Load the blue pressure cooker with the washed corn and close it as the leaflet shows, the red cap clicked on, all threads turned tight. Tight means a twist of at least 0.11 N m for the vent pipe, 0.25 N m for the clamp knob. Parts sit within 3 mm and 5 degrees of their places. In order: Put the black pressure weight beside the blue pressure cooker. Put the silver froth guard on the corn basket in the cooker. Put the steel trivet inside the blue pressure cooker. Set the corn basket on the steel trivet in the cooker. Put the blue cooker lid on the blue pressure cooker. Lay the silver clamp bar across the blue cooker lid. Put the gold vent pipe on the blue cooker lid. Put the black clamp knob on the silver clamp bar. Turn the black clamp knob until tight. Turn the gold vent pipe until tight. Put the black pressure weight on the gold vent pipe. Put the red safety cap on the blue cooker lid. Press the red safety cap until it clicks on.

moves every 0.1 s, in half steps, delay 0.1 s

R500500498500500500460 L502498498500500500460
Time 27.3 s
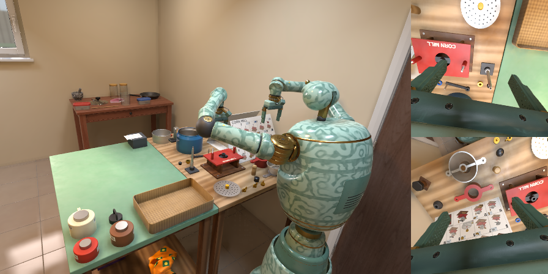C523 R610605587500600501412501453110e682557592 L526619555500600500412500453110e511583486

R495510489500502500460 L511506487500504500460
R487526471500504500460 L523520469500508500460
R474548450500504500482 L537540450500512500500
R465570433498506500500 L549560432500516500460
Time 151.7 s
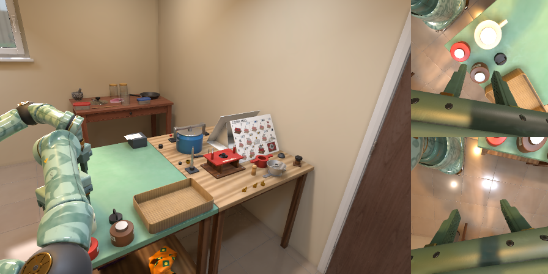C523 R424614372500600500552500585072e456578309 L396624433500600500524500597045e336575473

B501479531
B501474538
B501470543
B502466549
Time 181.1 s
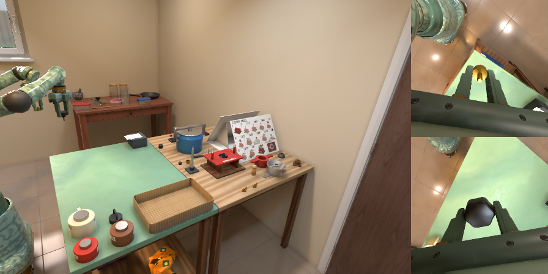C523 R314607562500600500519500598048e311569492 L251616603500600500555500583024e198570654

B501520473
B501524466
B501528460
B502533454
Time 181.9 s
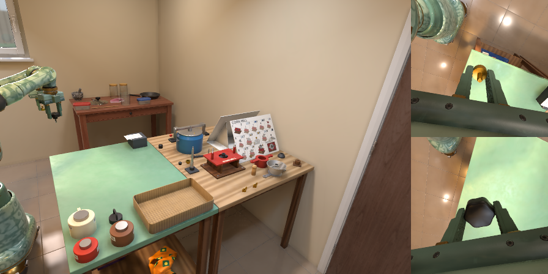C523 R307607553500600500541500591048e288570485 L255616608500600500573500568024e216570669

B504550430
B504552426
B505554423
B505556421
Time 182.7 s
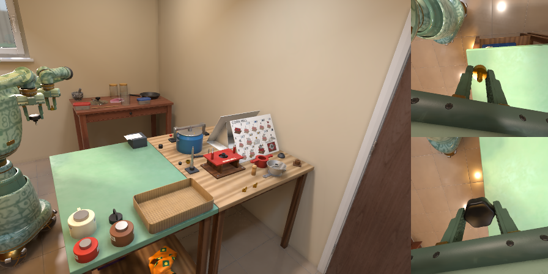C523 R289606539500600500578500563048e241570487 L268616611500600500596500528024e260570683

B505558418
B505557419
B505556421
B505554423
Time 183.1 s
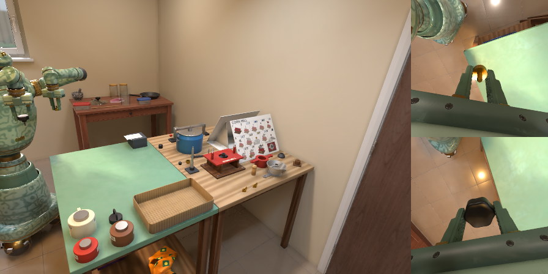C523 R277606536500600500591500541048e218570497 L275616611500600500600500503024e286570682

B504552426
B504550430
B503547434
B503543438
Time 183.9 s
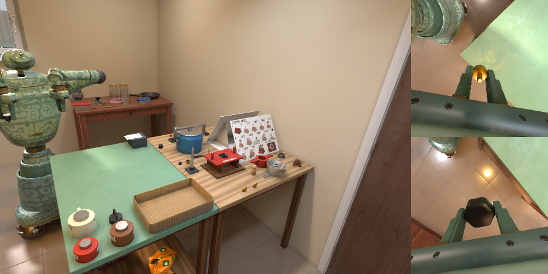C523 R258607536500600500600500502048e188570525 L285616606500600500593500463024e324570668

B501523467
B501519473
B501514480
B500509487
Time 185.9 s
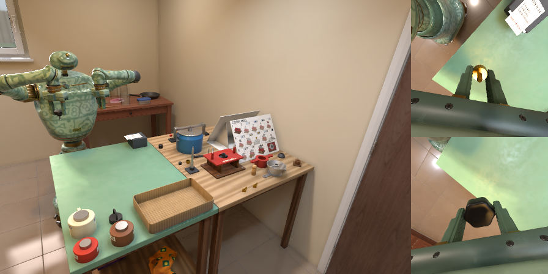C523 R311606567500600500600500500048e241570556 L340616636500600500592500461024e380570697

B518566522
B519568522
B519569522
B519570523
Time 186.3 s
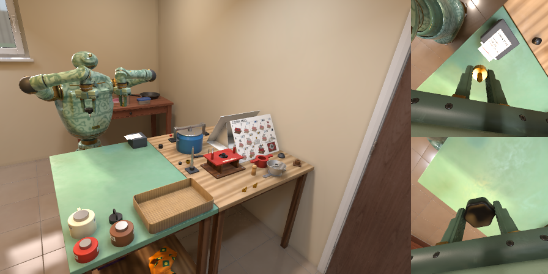C523 R344606587500600500600500507048e275569572 L369616658500600500594500467024e405570721

B519570523
B518569523
B518569522
B518568522
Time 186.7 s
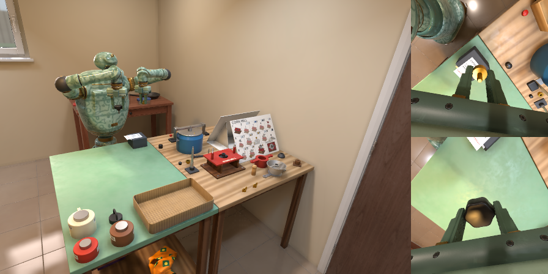C523 R375606607500600500599500513048e311569591 L394616680500600500596500473024e429570749

B518565521
B517563521
B517561520
B516557519
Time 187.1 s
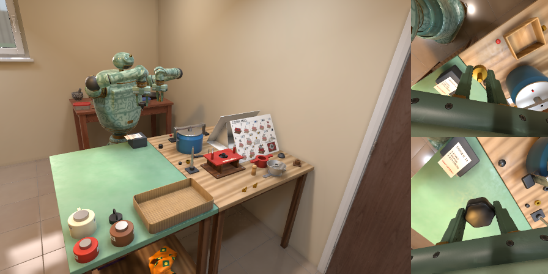C523 R409607635500600500598500520048e343569611 L424616709500600500598500480024e450570776

B515554517
B514550516
B513546515
B511541514
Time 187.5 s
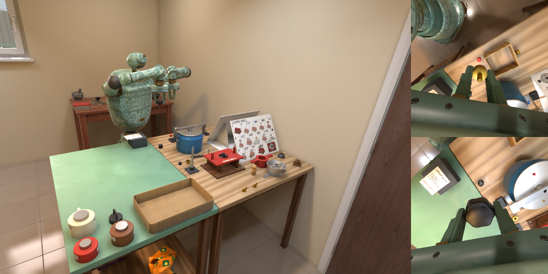C523 R433607657500600500597500525048e368569629 L444616731500600500599500486024e467570800

B510536512
B509531510
B507526508
B506521507
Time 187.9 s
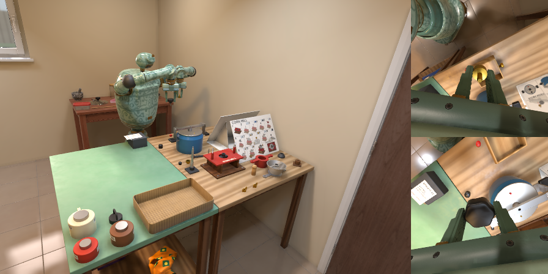C523 R449606672500600500596500529048e385569642 L456616747500600500599500489024e477570817

B504515505
B503509503
hold
hold
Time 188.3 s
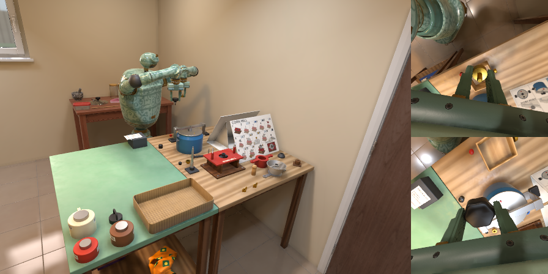C523 R456606679500600500595500531048e392569647 L462616754500600500600500491024e481570824

hold
hold
hold
hold
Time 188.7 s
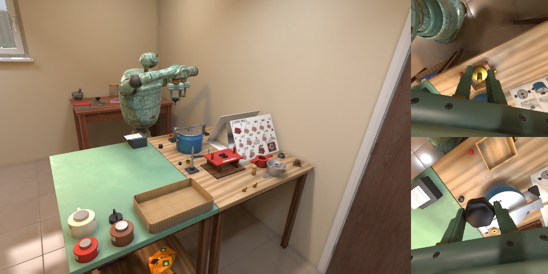C523 R455606679500600500595500531048e392570647 L462616754500600500600500491024e481570824

hold
R513508489500496500500
R529520475500492500500
R552534456500486500500
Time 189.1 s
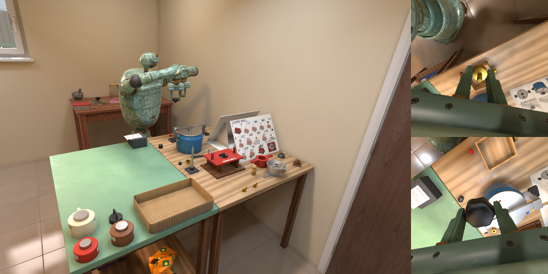C523 R456607678500600500595500532048e393570648 L462616754500600500600500491024e481570824

R566542440500482498500
R573546434498480498500
R573548434498480498500
R575548431498480498500
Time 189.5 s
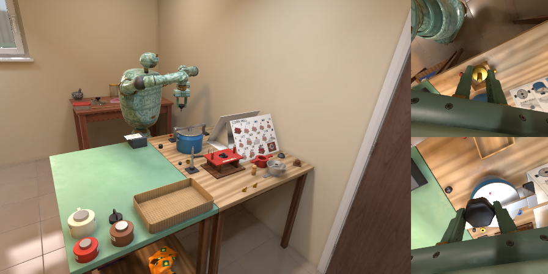C523 R470616666499600501590500543048e400573651 L462616754500600500600500491024e481570824

R571548434498480496500
R553548452498486496500
R531544470498492498500
R513526487498496498500
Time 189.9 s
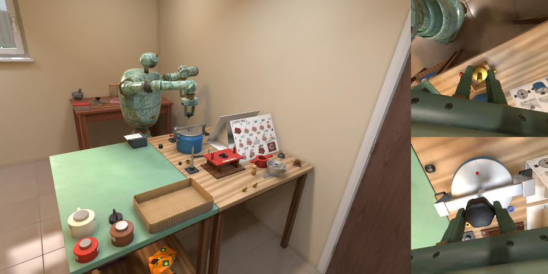C523 R484627653500600501583500555048e412580661 L462616754500600500600500491024e481570824

hold
hold
hold
R500516504
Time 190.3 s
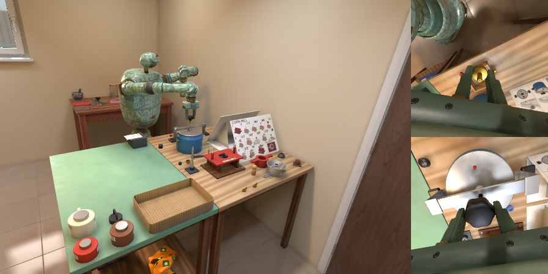C523 R486630651500600500582500557048e414582662 L462616754500600500600500491024e481570824

R501530508
R501530506
R500520502
R498512500
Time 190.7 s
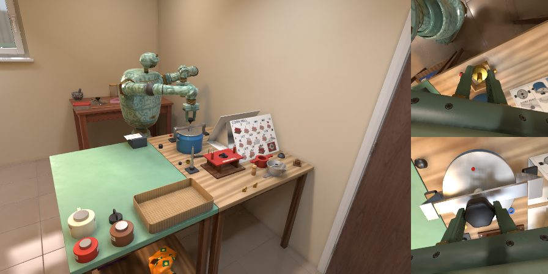C523 R486636652500600500582500557048e414585662 L462616754500600500600500491024e481570824

R498506500
hold
hold
hold
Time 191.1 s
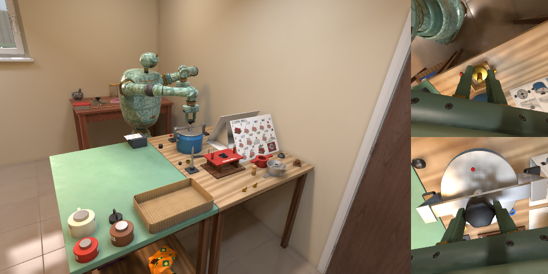C523 R486638652500600500582500557048e414586661 L462616754500600500600500491024e481570824

R498502502
R498506502
R498510500
R498510500
R498508502
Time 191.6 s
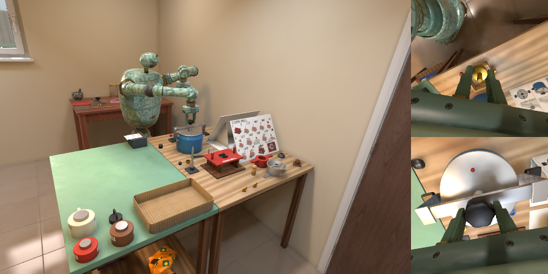C523 R486639652500600500582500557048e414587661 L462616754500600500600500491024e481570824

R498504502
R500502500
hold
hold
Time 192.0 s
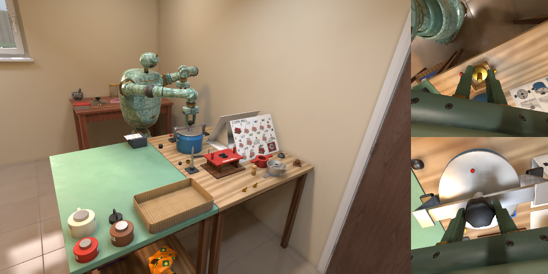C523 R486641652500600500582500557048e414587661 L462616754500600500600500491024e481570824

hold
R498500500
R498502500
R498502500
R500502500
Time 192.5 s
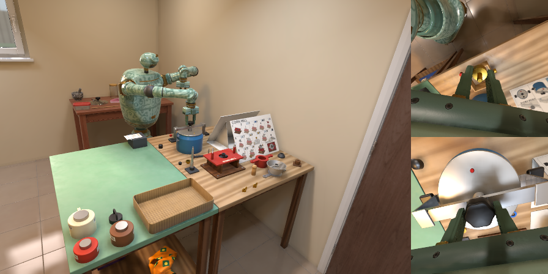C523 R486641652500600499582500557048e414588661 L462616754500600500600500491024e481570824

hold
hold
R500504500500548500500
R500504500500596500500
R500504500500614500500
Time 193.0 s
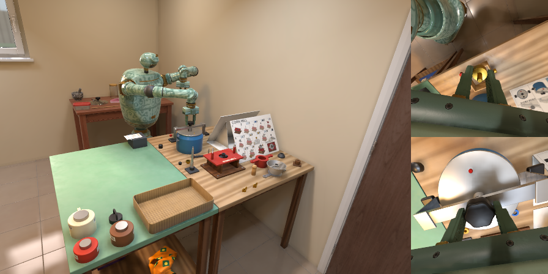C523 R486641652500600499585500552048e414588661 L462616754500600500600500491024e481570824

R500504500500616500500
R500504500500616500500e500516498
R500504500500616500500
R500504500500616500500
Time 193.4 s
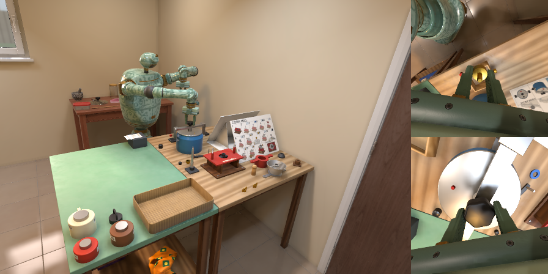C523 R486641652500600499592500460048e414590661 L462616754500600500600500491024e481570824

R500504500500616500500
R500502500500616500500
R502502500500618500500
R502502500500618500500
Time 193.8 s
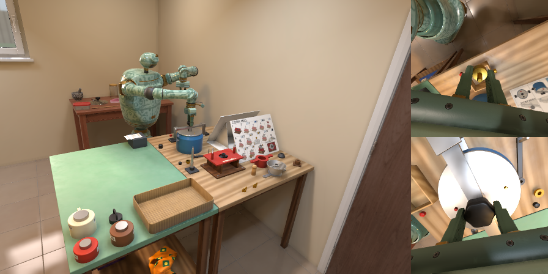C523 R486642652500600500528500404048e414591661 L462616754500600500600500491024e481570824

R500502500500616500500
R498502500500616500500
R498502500500614500500
R498502500502614500500e504518500
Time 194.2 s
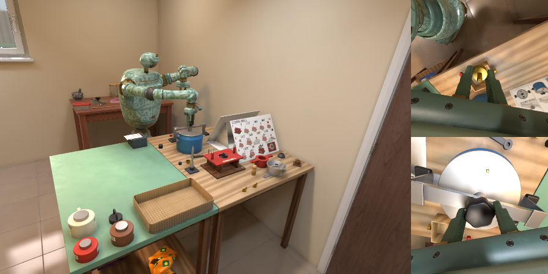C523 R486642652500600500443500418048e414593661 L462616754500600500600500491024e481570824

R498502500502616500500
R500502500500616500500
R500502500500616500500
R498502500500616500500
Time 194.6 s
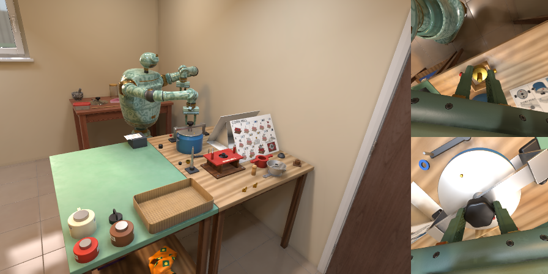C523 R486642652500600500400500491048e415595661 L462616754500600500600500491024e481570824

R498502500500614500500
R498502500502614500500e500500496
R498502500502616500500
R498502500500616500500e498498496
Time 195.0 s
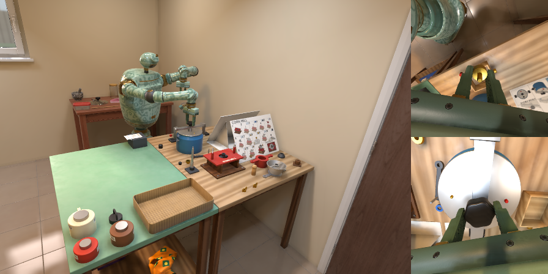C523 R486642652501600500429500571048e414596661 L462616754500600500600500491024e481570824

R498502500500614502500
R498500500500616502500
R498498500500608500500
R498498500502566500500
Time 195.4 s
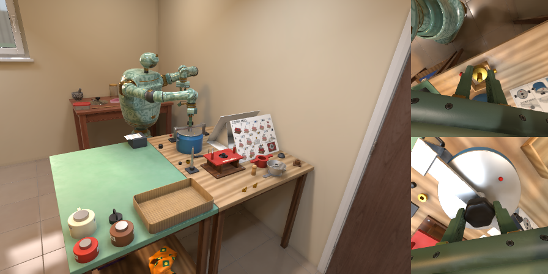C523 R486642652500600500509500600048e414597661 L462616754500600500600500491024e481570824

R498498500502522500500
hold
hold
R498502502
R498508502500502500500
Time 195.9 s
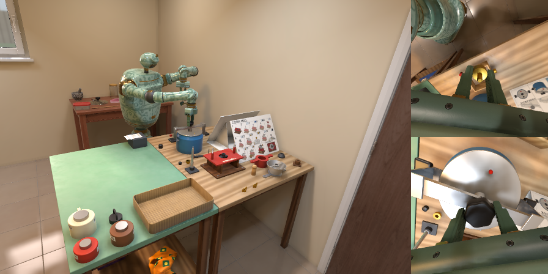C523 R486642652500600500538500593048e415597661 L462616754500600500600500491024e481570824

R498508502500510500500
R498508502502516500500
hold
hold
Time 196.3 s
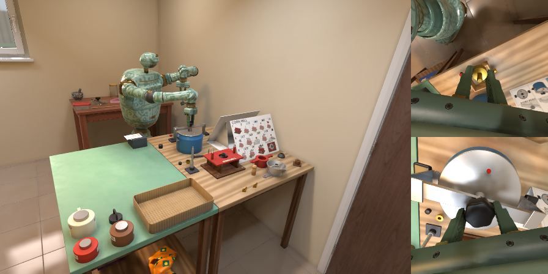C523 R486642652501600499545500589048e414598661 L462616754500600500600500491024e481570824

R498508502502510500500
R498508502502518500500
R498508502502518500500
R498508502502516500500
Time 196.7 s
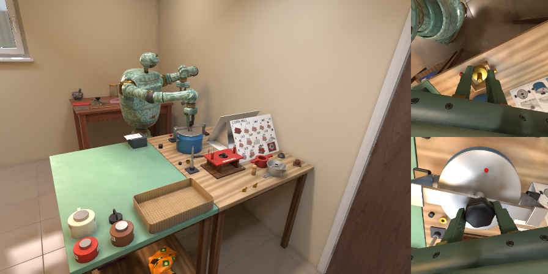C523 R486642652501600499552500585048e414598661 L462616754500600500600500491024e481570824

R498508502502510502500
hold
R498508502502502500500
hold
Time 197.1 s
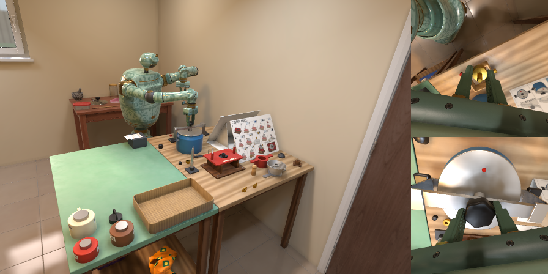C523 R486642652500600499558500582048e415598661 L462616754500600500600500491024e481570824

hold
R498502502
R498498502502500500514
hold
hold
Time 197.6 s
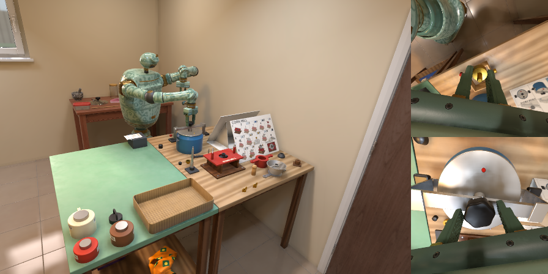C523 R486642652501600500558500581062e414598661 L462616754500600500600500491024e481570824

hold
R498498500500492500500
R498498500500456500500
R500498500500418500500
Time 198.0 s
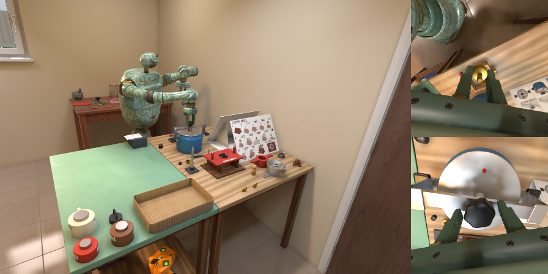C523 R486642652501600500552500585062e414598661 L462616754500600500600500491024e481570824

R500498500500400500500
R498500502500398500500
R498500500500398500500
R498498500500396500500
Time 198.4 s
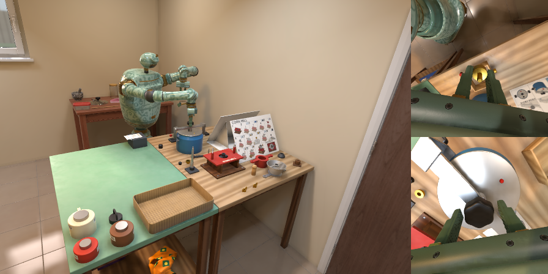C523 R486642652500600500480500598062e414596661 L462616754500600500600500491024e481570824

R498498500500396498500
R500498500500398498500
R500500500500398500500
R498500502500398500500
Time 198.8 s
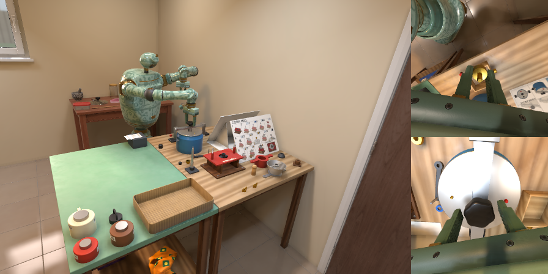C523 R486642652500600501417500555062e414594660 L462616754500600500600500491024e481570824

R498498502500398498500
R498498500500398498500
R498498500500398500500
R500500500500398500500
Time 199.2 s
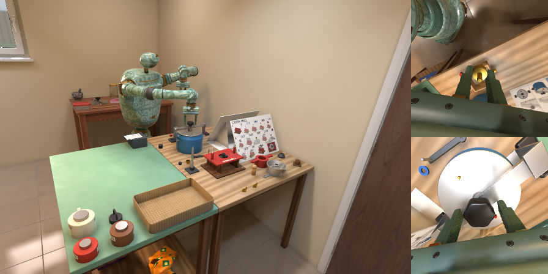C523 R486642652500600501402500480062e414592660 L462616754500600500600500491024e481570824

R500500500500398498500
R498498500500404498500
R498498500500440500500
R500498500500480500500
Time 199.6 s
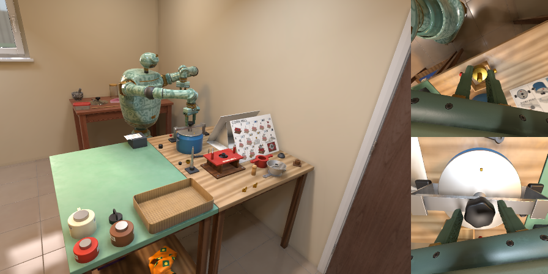C523 R486642652500600500439500420062e414590661 L462616754500600500600500491024e481570824

R500498502
hold
R498500500500500500460
R498500500500500500460
